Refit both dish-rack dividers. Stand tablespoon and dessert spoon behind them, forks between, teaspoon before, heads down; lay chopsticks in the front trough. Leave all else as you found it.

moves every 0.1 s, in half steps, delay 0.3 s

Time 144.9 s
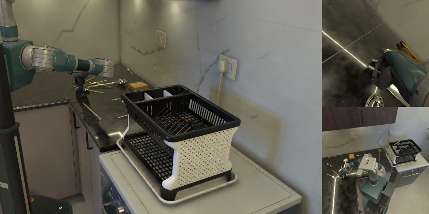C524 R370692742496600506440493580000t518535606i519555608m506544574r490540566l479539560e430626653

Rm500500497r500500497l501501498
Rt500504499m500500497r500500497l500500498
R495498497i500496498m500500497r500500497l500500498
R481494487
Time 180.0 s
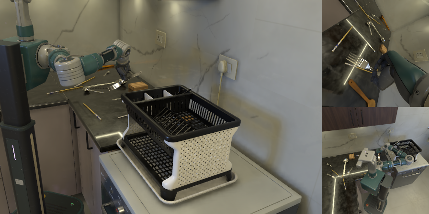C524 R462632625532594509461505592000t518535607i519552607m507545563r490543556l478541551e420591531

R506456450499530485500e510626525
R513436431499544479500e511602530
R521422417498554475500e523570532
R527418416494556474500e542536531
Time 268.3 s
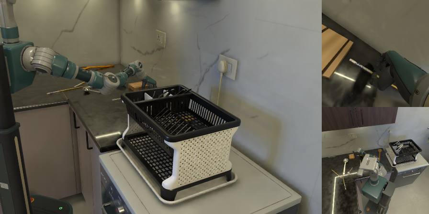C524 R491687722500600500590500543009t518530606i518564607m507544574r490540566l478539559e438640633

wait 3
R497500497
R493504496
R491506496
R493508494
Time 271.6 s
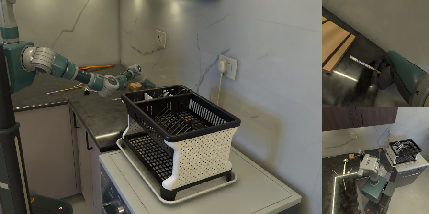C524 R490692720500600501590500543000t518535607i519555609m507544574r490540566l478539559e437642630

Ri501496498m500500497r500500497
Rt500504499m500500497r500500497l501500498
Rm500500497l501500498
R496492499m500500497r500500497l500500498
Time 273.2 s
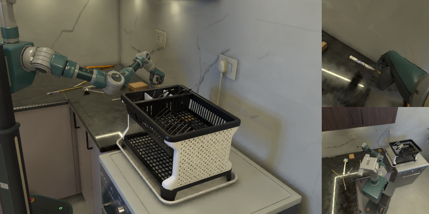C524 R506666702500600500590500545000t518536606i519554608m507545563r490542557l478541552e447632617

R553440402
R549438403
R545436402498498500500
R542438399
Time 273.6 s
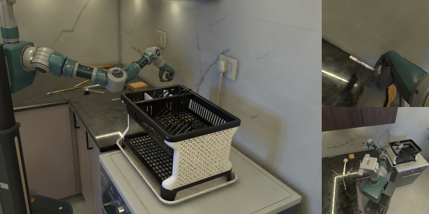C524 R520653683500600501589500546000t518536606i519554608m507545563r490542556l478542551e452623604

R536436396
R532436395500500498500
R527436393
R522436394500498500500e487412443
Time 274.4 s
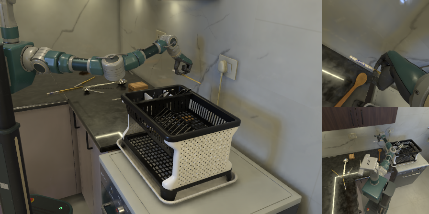C524 R538627640500600500588500547000t518536606i519554608m507545563r490542556l478542551e452597580

R496438390
R493442389500498500500
R487452386
R480466382
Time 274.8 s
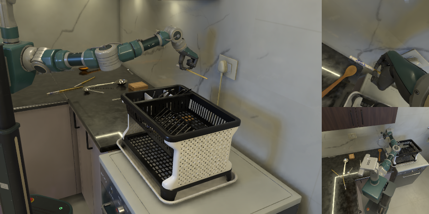C524 R541613617500600500588500547000t518536606i519554608m507545563r490542556l478542551e448586571

R475482378e473494458
R468492379498500500500
R462496379
R457498382
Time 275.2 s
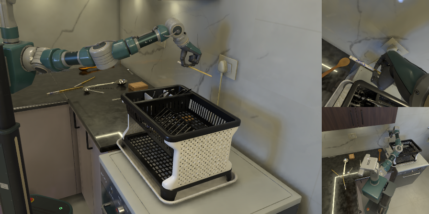C524 R540602592499600501588500548000t518536606i519554608m507545563r490542556l478542551e444582564

R455498384
R450498387
R445498389
R443504391e467500465
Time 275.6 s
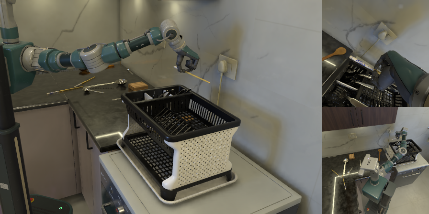C524 R534601566500600501587500548000t518536606i519554608m507545563r490542556l478542551e438583552

R441518397
R441538405
R448566421500498500500
R456586437
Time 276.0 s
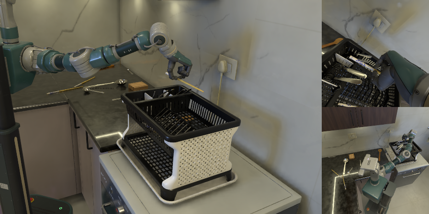C524 R524601541500600501587500548000t518536606i519554608m507545563r490542556l478542551e430584542

R465590458
R473584475
R481578487i501495497r500501500
R485570494e485540492
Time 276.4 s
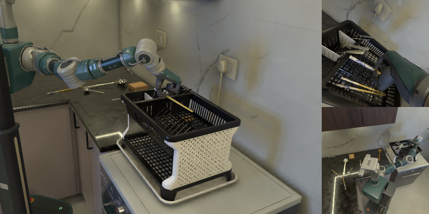C524 R513614522500600501587500549000t518536606i519554608m507545563r490542556l478542551e421594532

R490560500
R491550502
R492538500
R494524500t500502499i501497498
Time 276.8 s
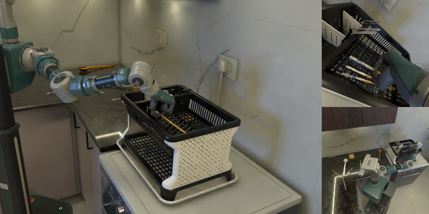C524 R509632517500600501587500549000t518536606i519554608m507545563r490543556l478542551e415606527

Rt500501500i500499500
Rt500499500i500501500
R497494503t500498500i499502500
Rt500497500i499505500m500500501r500499501l500500501
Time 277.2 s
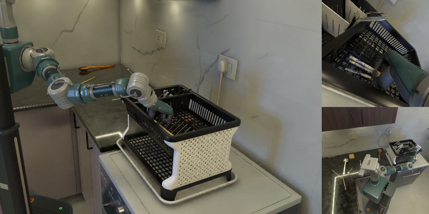C524 R508641517500600501587500549000t518536606i519554608m507545563r490543556l478542551e413612527

Ri499506500m500499505r500498503l501498503
R499498504t500499500m500500506r500497504l501498505
Rm500500506
Rt500501500m500499505r500498503l500499504
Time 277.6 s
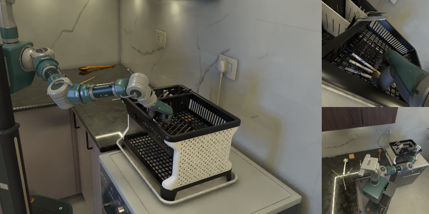C524 R508641517500600501587500549002t517534606i518556608m507545563r490543556l478542551e413612527

Rr500500502l501499503
Rm499499503r500500502l501499503
R496498507r500500502l500500502
R496498509m500500502r500500502
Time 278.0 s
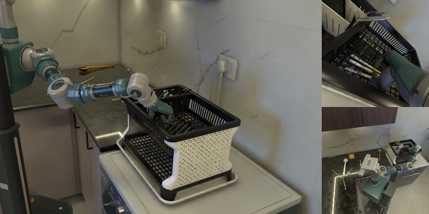C524 R508641517500600501587500549005t517533606i518561608m507544570r490540561l478540556e413611527

Rr500500502l500500501
hold
Rr500501502
hold
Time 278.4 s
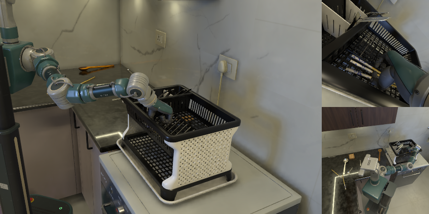C524 R508640517500600501587500549004t517534606i518561608m506543573r490539564l478539559e412612526

R499488504
R502466507
R506446510
R508436510498500500500
R507432512t500496500i500503499
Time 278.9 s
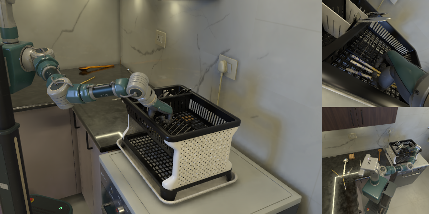C524 R508640517500600501587500549004t517534606i518561608m507543574r490540566l478539560e413611526

R505428520
R504426540
R502426568e509462506
R499434597498498500500
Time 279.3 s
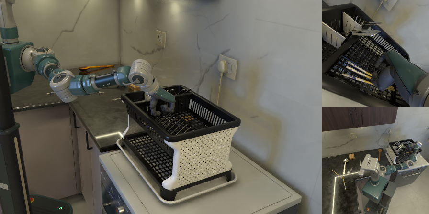C524 R510627519500600500587500549004t517533606i518561608m507543574r490540566l478539560e416604528

R495446612498496500500
R494462622500496500500
R491480626500496500500
R489492627500494498500
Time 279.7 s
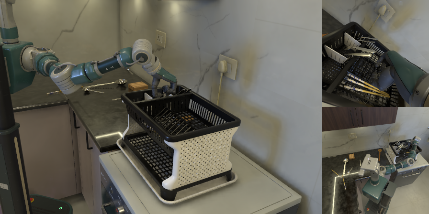C524 R511612532500600499587500549009t517530606i518564607m507543574r490540566l478539560e417596528

R485498628500492498500
R481504627500492500500
R477510626500492500500
R475514626498490500500
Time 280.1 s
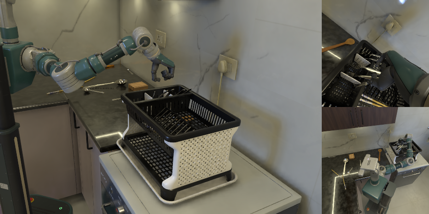C524 R509607558501600498585500552009t517530606i518564607m507543574r490540566l478539560e418596529

R471520625498490500500
R468526622498488500500
R464528621500488498500
R458528617500486498500
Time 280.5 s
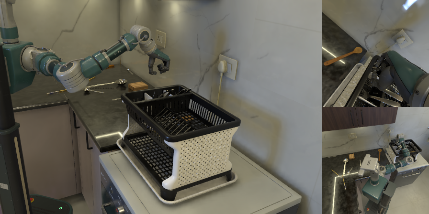C524 R504609584501600497582500558009t517530606i518564607m507543574r490540566l478539560e422596532

R455528616499486498500
R451530615499484498500
R447530613499482498500
R444528610499482498500
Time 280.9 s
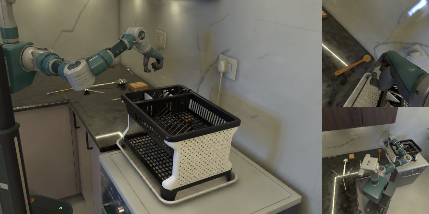C524 R497615610503600497576500565009t517530606i518564607m507543574r490540566l478539560e427596537

R440530609496482499500
R435530605497480497500
R431530602499480498500
R426530599499478498500
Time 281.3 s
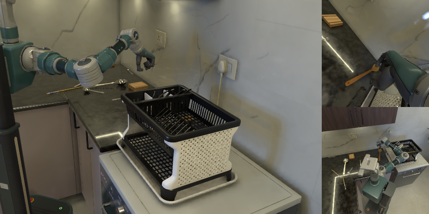C524 R486621634505600495568500574009t517530606i518564607m507543574r490540566l478539560e435595545

R422532596499476496500
R420534591499476496500
R416534588497476495500
R411536583497474495500
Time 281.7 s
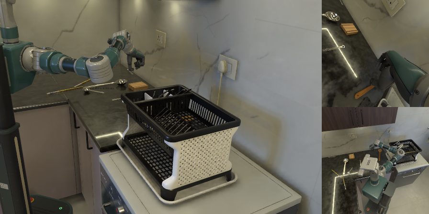C524 R471628656508599494555501583009t517530606i518564607m507543574r490540566l478539560e443595557

R410538581499474496500
R407540576499474496500
R404542571499472496500
R403542568500472494500e514522586
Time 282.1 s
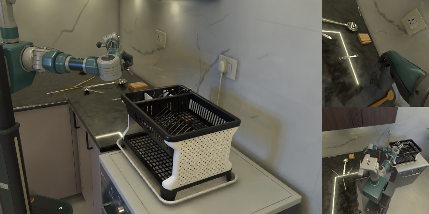C524 R454636675513599494539501592009t517530606i518564607m507543574r490540566l478539560e451598574

R402544564500472494500e504524590
R400544562500472494500e500526591
R397550557499472496500e495536587
R398548555501470494500e486536589
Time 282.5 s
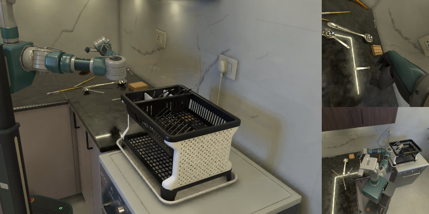C524 R434645691517598496520501598009t517530606i518564607m507543574r490540566l478539560e454604593

R396548552501470494500e480538588
R393548548501470494500e474538586
R392552545501470494500e469540583
R393552541503470495500e464534580
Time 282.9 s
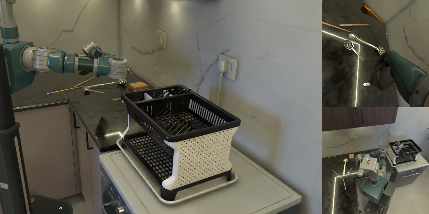C524 R412656704522597499498501600009t517530606i518564607m507543574r490540566l478539560e453611614

R393552539503470495500e461536573
R392552537501468494500
R390552535501468494500
R391552531503470495500
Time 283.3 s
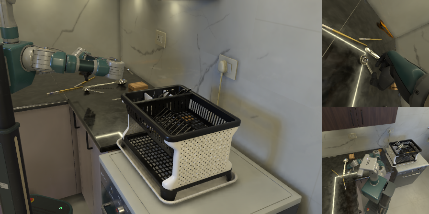C524 R390667714526596506476501597009t517530606i518564607m507543574r490540566l478539560e446619633

R394554529505470495500
R405548526505472497500e447528549
R423536518503478497500e455516540
R450522510502486499500
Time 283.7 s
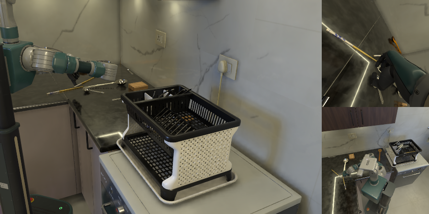C524 R366678722528595513454501589009t517530606i518564607m507543574r490540566l478539560e434628648

R477510502
hold
hold
hold
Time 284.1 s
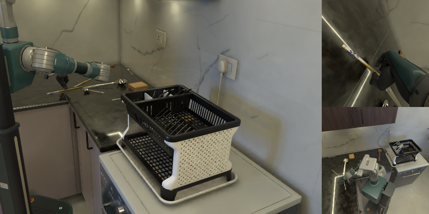C524 R350686727528594520440501580009t517530606i518564607m507543574r490540566l478539560e424633657

hold
hold
hold
R499500496
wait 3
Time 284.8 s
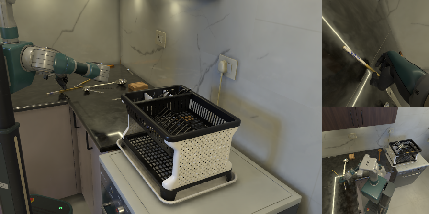C524 R350687727527594520440500580009t517530606i518564607m507543574r490540566l478539560e423633657

R497500497
R497504497500496498500
R495508497500492498500
R496510499500492500500
R496512499500494500500
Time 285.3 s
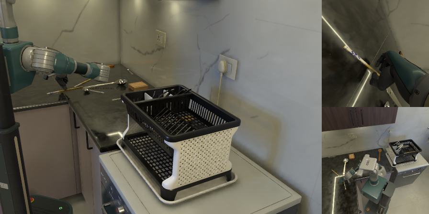C524 R350687726527594520440500580009t517530606i518564607m507543574r490540566l478539560e424633657

R497512497500496500500
R497510497
R498510500
R498510500
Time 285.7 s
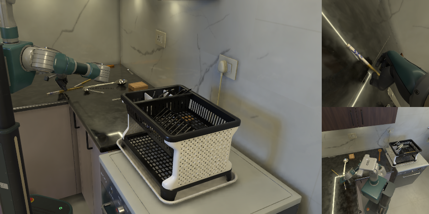C524 R349689726527594521436501577009t517530606i518564607m507543574r490540566l478539560e424633656

R498510500
R499498498
hold
Ri499500501
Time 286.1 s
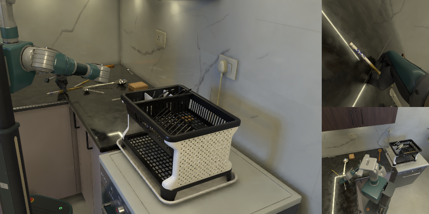C524 R349691726526594522435500576009t517530606i518564607m507543574r490540566l478539560e424635656

R498500500i500500501
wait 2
Rt500504500i500496500
R498498500502498499500t500505500i500495500
hold
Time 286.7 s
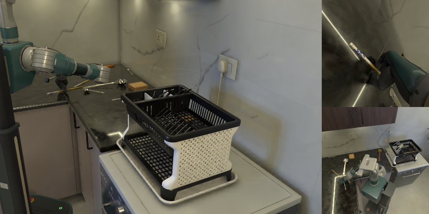C524 R349691726526594522435500576009t517530606i518564608m507543574r490540566l478539560e424635656

R497500497i500495500
Rt500502500i501495500
Ri501495500
Rt500502500i500495500
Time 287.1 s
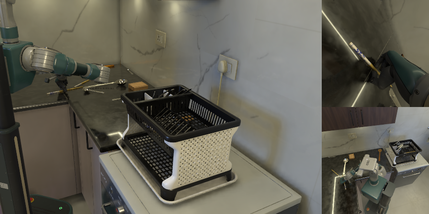C524 R349691726526594523435500576002t517534606i518559608m507543574r490540566l478539560e424635656

Rt500498500i500499500
Rt500501499i500498499m500500499r500500499l501500499
Rt501503497i501497497m500500497r500500497l501500497
Rt501504498
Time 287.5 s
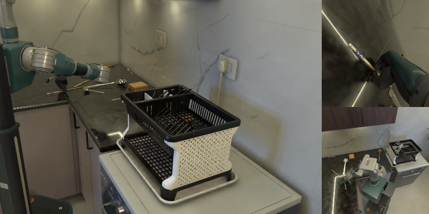C524 R349691726526594523435500576000t517536607i519554608m507543574r490540566l478539560e424635656

Rt501505498i501496498m500500497r500500497l501500497
R498500500t500503499i500497499m500500497r500500497l501500498
R498498500t500502500i500498500m500500497l500500498
R498486500m500500497r500501498l500501498
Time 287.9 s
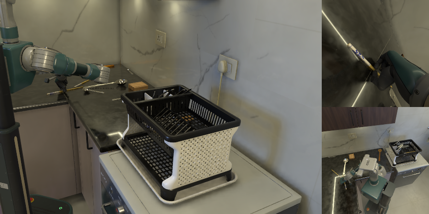C524 R349691726526594523435500576000t518535605i519554607m507543571r490540563l479539557e424635656

R498468500m500501498
R500442498500502500500m500501500l500501500
R510422494500504500500
R543420486500512500500
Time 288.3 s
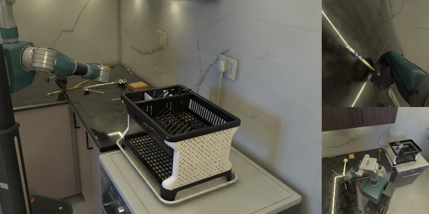C524 R349689726526594523435500576000t517536606i519554608m507543568r490541561l479540554e424634656

R576432476498522500500e550456465
R596440468496530499500e555458452
R603444466499532498500t500503499i500497499e556464442
R604448464499532498500i501496498m500500499e553464437
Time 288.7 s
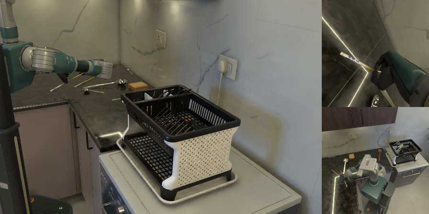C524 R356674724528594521440500580000t517536606i519554608m507544568r490541560l479540555e428628655

R604450462497532497500t501504498r500501499l500500499
R603450458496532499500t501505498m500500498r500501498l500501498
R604450456496532499500i501495497m500500497r500501497
R602452453498530500500l500501498
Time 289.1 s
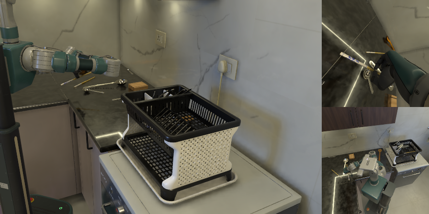C524 R379662717532594513460501592000t517536606i519554608m507544567r490541560l479540555e440619643

R601452451498530500500t500505497m500501498r499501498
R601452449496532499500i500496498e527464416
R600452447496530499500t500504498i500497498
R597454442498530500500m500500501r500500501
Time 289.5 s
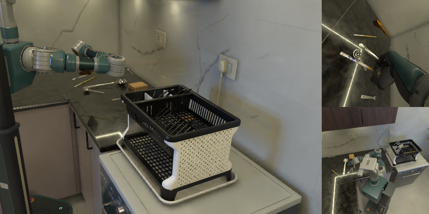C524 R402652707534594504482503598000t518536607i520553608m507544564r490542557l478542552e449612627

R596456437499530498500t500503498i500498498m500499502r500499502l501499501
R596456435496530499500m500499503l501499502
R595454435496530499500r500499502l501499502
R591454432498528500500t501502499m500500502
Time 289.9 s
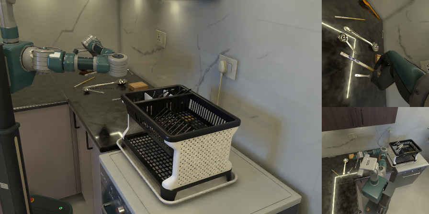C524 R424642695533594494505504600000t517536606i519554608m507545564r490543557l478542552e454606609

R588454427498526500500
R585454422498526500500
R577456424498526500500
R547472454498516500500
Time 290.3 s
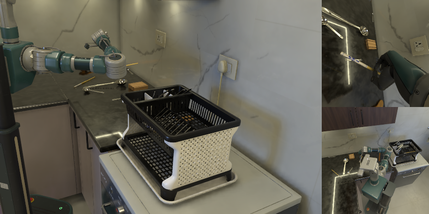C524 R445632681531594486526506596000t518536606i519554608m507544567r490541560l479540554e454602591

R514490485
hold
R496500501
R502496492500502500500
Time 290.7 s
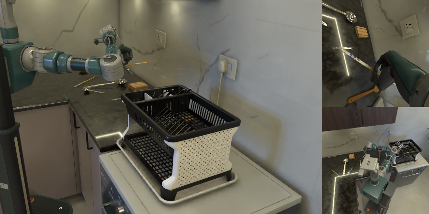C524 R459625668528594480540507592000t518536606i519554608m507544567r490541560l479540554e452599578

R530480462500510500500
R561462431498520500500
R571454413498524500500e482500442
R570452408500522502500e478502447
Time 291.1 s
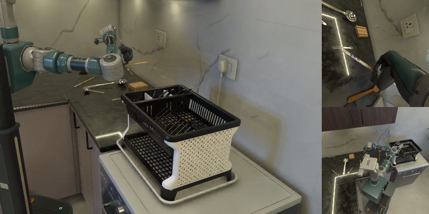C524 R460625667528594480541508591000t518536606i519554608m507544567r490541560l479540554e452599577

R567452405500522502500e478504449
R563452402498522500500
R560452401498520500500t500503499i501497499l500500501
R556454399498518500500r500500501
